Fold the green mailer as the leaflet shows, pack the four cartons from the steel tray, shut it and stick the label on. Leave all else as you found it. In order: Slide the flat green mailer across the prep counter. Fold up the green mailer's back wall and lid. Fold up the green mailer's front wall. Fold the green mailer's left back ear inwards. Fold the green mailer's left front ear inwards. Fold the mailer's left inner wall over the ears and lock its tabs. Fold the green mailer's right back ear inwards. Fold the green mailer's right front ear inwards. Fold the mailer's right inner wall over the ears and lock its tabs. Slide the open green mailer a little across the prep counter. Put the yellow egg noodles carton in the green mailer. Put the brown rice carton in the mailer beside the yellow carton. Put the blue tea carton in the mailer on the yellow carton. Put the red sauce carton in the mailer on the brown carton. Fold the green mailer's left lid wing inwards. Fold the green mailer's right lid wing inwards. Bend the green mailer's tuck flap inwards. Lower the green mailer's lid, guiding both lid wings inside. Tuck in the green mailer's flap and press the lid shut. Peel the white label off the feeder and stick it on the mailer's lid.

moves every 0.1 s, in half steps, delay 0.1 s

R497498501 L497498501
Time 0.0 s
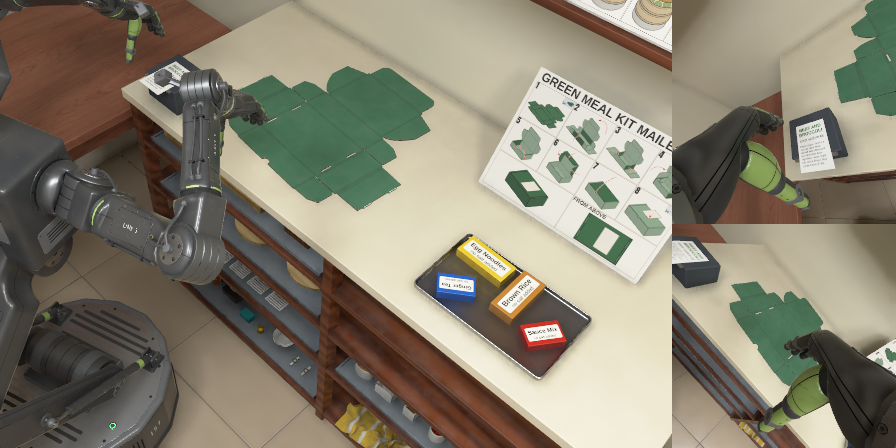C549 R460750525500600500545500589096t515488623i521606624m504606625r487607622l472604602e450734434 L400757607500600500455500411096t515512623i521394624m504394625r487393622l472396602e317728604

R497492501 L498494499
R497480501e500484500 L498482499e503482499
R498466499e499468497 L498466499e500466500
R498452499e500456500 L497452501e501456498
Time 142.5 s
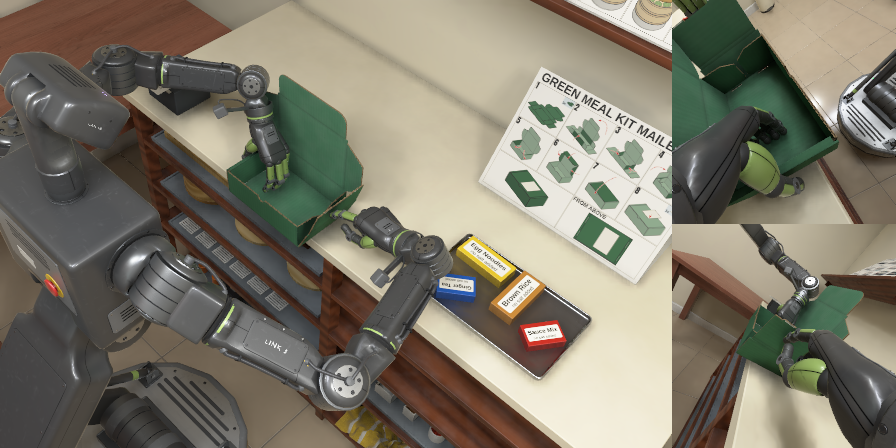C549 R523788488468587539446450567000t533578594i529613620m505540564r490537559l478538555e512769396 L469800546471596502435479573066t515494625i521413625m505413624r488413621l473411609e395744564

Lm498498502
Ri500502499
Ri500501499 L489522505m498497502r499498501
Ri500501500 L489522505503500511500
R499498501i500499500 L490522507501500513500t501500499r499498502
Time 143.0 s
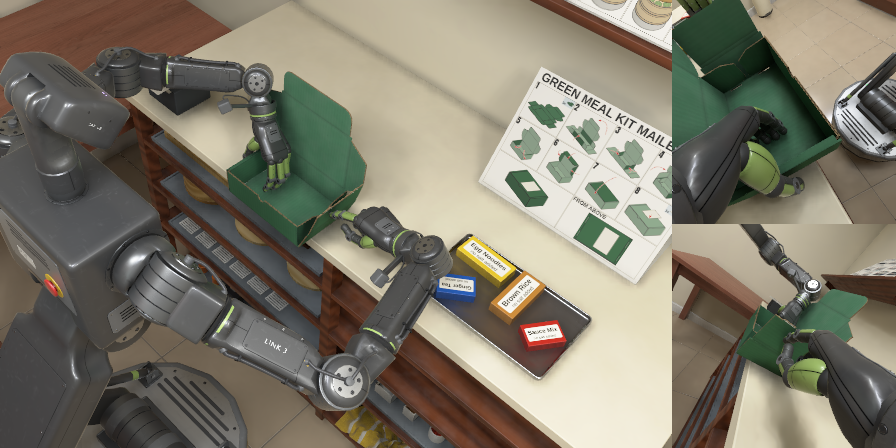C549 R523788488468587539446450567000t533578594i529612620m505540564r490537559l478538555e512769396 L469800546469595500435479573066t515494625i521412626m504413625r488413621l473411609e396744564

L490522507500500514500m498497502r499498502
L490524507498500516500
Ri501500500 L490524507498498516500r499497501
R493498507 Lt499500501m498496501r498497501
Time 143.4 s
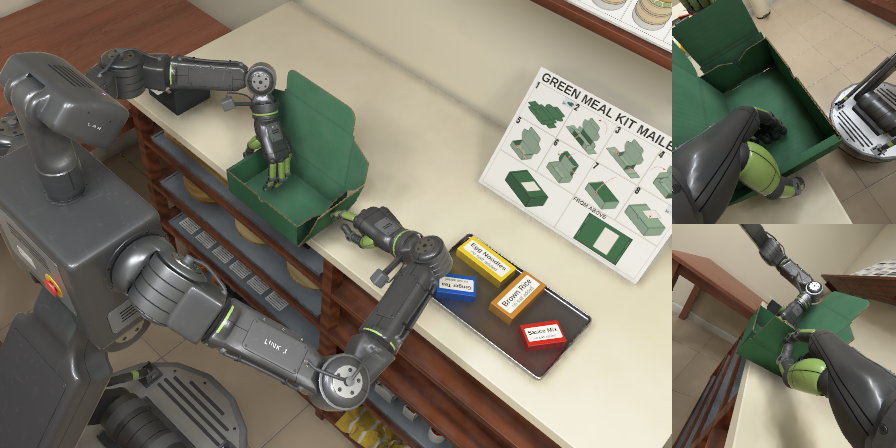C549 R523788488468587539446450567000t533578594i529610621m505540564r490537559l478538555e512769396 L469799546466594497436479574066t516494624i521412626m504413626r488413621l473411609e398744563

R488496511
R487496512
R488496511 Lm498496500
R491496508 Lr498496501
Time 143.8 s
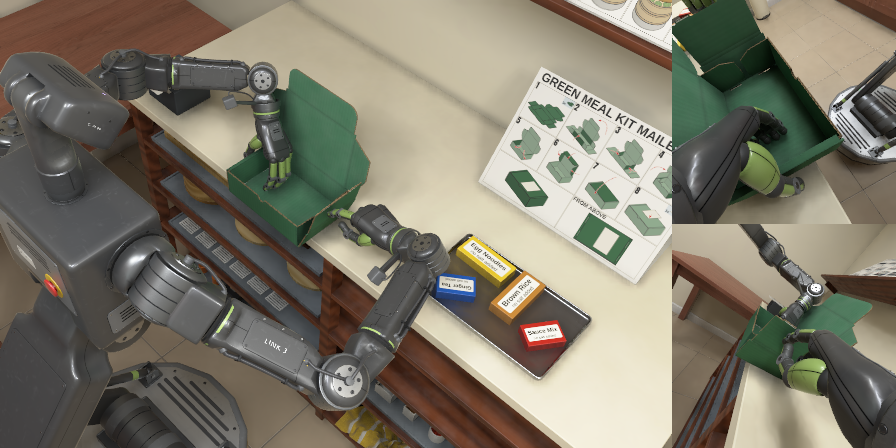C549 R522787489468587539446450568000t533578594i529610621m505540564r490537559l478538555e512769397 L469799546465594496436479574066t515494625i521412626m504413626r488413621l473411609e399744563

Lm498496500
Ri499500500 Lr498496502
hold
Lt500498500i500502500m500500499r499499501
Ri500501500 Lt501493500i500504500m501502500
R500500503 Lt501489500i500506500m501504500r499499500
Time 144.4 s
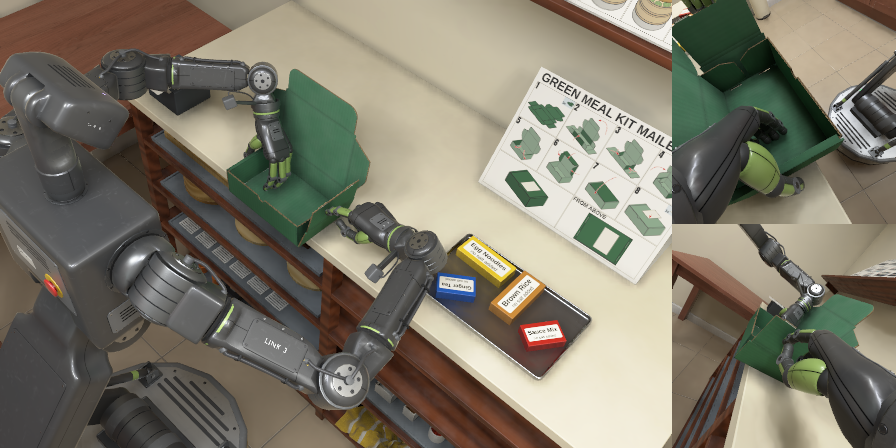C549 R521787490468587539446450567000t533578594i528609622m505540564r490537559l478538555e512769397 L469799546465594497436479574065t515493625i521413625m503413625r489413621l473411609e399744563

Lt500492500i500503500r499505501l500505500
R498500504 Li500504500m500505500r499509501l500508500
Ri500501499 Lt500498500i500501500
Lt499500500m500502500
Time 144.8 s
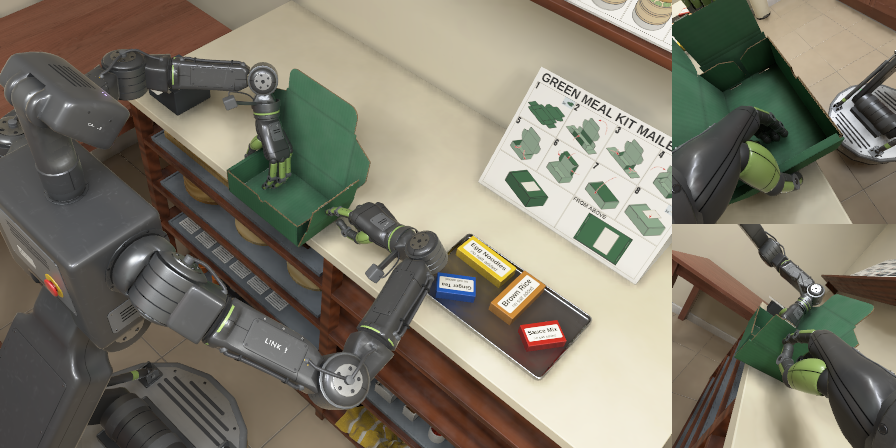C549 R521787491468587539446450567000t533578594i529610622m505540564r490537559l478538555e512769397 L469800546465594497436479574054t516487625i521419626m504417625r489413620l473419611e399745563

R499498501 Lt499501500i500498500
Rt500498503i499500500m500500501 Lm500499500
Rt499482519i497499502m500499515r501498505l501499501 Lt500499500
Rt493454531i496498503m500513544r500500529l502496517
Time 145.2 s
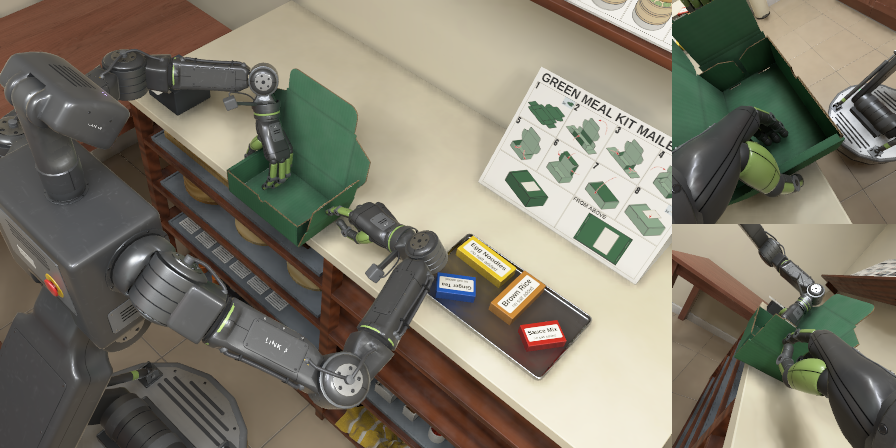C549 R521787491468587539446450567000t533576596i528609621m505540565r490537559l478538555e512769397 L469800546465594497436478574057t515490625i521417626m504419625r489418620l473420609e399745563

Rt487428527i496494503m499547557r497532559l500508542
Rt487438513i496497501m499558543r497559555l495544551
Rt488453498i497500500m499547517r498568530l492565531
Rt493476495i497505498m499524501l495557505
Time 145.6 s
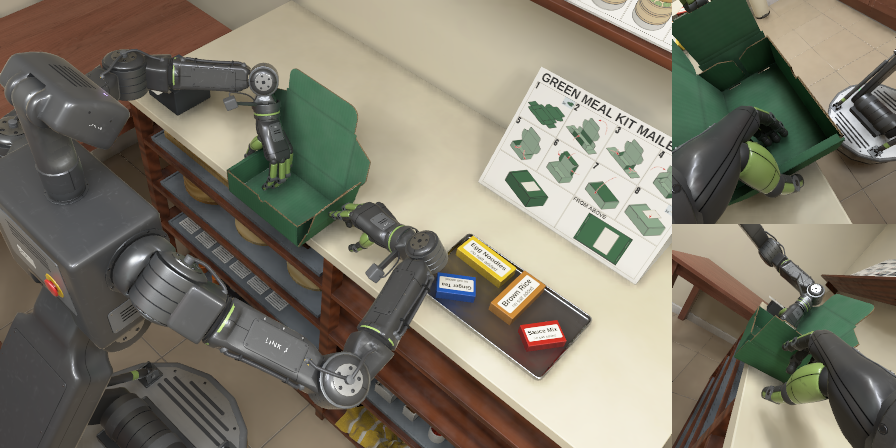C549 R521787491468587539446450567073t520506627i523601626m504587625r487577622l477560607e512769397 L469800546465593497436478574057t516490625i521417626m504419625r489418620l473419609e399745563

Ri498506498m500514500r500518498
Ri498505498m500508500r500506499l500511495
Ri499505498m500505500r500502499 Lt500499500
hold
